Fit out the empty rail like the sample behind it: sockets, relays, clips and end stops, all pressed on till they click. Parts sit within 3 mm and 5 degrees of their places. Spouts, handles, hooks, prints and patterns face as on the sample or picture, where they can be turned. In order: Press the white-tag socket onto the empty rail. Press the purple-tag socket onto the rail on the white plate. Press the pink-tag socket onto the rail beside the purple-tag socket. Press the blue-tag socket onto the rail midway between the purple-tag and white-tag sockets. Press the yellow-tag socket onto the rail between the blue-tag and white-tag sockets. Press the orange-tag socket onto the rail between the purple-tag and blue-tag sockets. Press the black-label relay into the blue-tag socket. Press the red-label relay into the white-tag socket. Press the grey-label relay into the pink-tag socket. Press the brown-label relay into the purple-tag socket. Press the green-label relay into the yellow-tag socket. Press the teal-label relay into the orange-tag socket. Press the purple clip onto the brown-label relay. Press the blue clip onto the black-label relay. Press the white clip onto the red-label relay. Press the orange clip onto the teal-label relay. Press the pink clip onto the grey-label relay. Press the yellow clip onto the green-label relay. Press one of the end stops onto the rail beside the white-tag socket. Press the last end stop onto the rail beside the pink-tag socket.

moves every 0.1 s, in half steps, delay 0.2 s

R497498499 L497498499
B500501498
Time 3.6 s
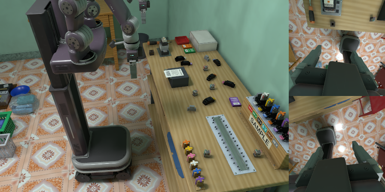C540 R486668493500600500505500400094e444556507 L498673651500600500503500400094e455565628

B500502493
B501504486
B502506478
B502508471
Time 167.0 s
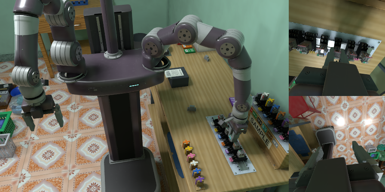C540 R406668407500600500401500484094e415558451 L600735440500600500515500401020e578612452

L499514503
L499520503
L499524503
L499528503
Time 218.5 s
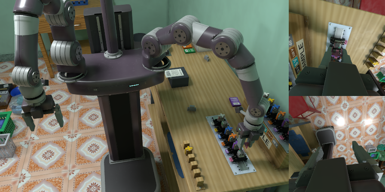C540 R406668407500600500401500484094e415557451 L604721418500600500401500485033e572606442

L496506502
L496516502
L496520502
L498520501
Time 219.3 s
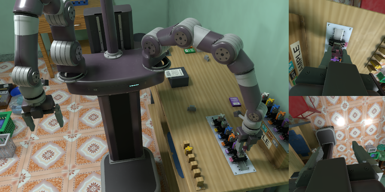C540 R406668407500600500401500484094e415557451 L604727418500600500401500486033e573611441

L500516500
L499510498
L500506500
L499504503
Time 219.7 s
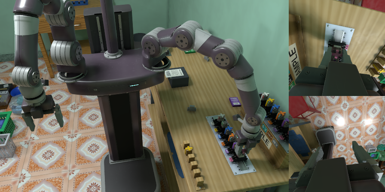C540 R406668407500600500401500484094e415557451 L604732417500600500401500485033e573616441

hold
hold
L498502501
L498508501
L498512501
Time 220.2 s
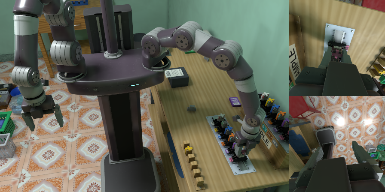C540 R406668407500600500401500484094e415557451 L604733417500600500401500485033e573617441

L498518501
L499522503
L499526503
hold
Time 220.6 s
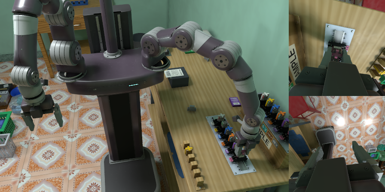C540 R406668407500600500401500484094e415557451 L604733417500600500401500485033e573618441

L499524503
L498516501
L498506501
L499500503
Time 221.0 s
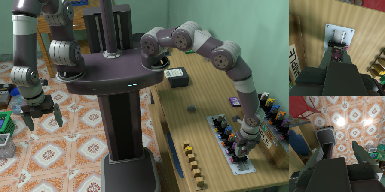C540 R405668407500600500401500484094e415557451 L604733417500600500401500486033e573618441

L499494503
hold
hold
hold
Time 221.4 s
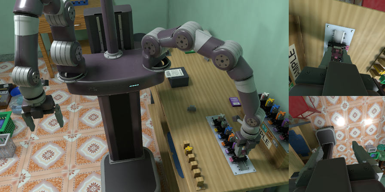C540 R406668407500600500401500484094e415558451 L604733417500600500401500486033e573617441

L498494501500500500510
L498496501
hold
hold
hold
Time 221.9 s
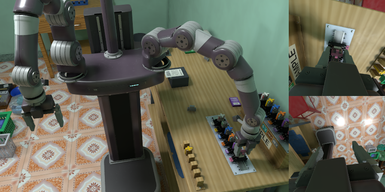C540 R406667407500600500401500484094e415557451 L604733417500600500401500486043e573617441

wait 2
L497484504
L497468504
L493454503
L482452504
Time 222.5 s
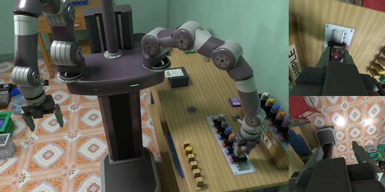C540 R406668407500600500401500484094e415557451 L604732417500600500401500486043e573616441

L455462508
L426476513500500500509
L400490518
L387500523
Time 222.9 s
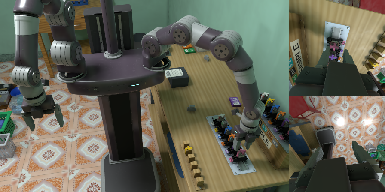C540 R406667407500600500401500484094e415557451 L599723418500600500401500486043e570606441

L381506523
L381508523
L382508523501502502500
L386508521
